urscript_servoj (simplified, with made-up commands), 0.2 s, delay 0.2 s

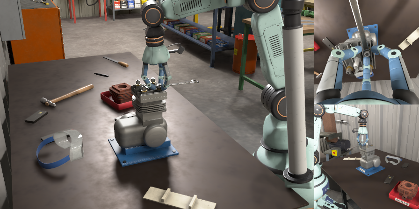R joints -24 3 92 -7 81 -68, 376 146 259, -6 -7 -100, -6 100 -7, 25, tips 0 -22 147, 19 10 146, -16 9 146. Torso joints 207. Base. Camera -22 1242 711, 32 -86 -41, -94 -34 0
servoj([-0.4208, 0.0437, 1.6139, -0.1149, 1.4088, -1.1875])
rq_move(210)
set_thumb([0.000, -0.022, 0.147])
set_index([0.019, 0.010, 0.146])
set_middle([-0.016, 0.009, 0.146])
set_torso([0.207])
set_base([0.000, 0.000, 0.0000])

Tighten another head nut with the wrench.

servoj([-0.4224, 0.0405, 1.5948, -0.1147, 1.4313, -1.1885])
rq_move(206)
set_index([0.018, 0.010, 0.146])
set_middle([-0.019, 0.011, 0.147])
set_base([0.000, 0.000, 0.0001])
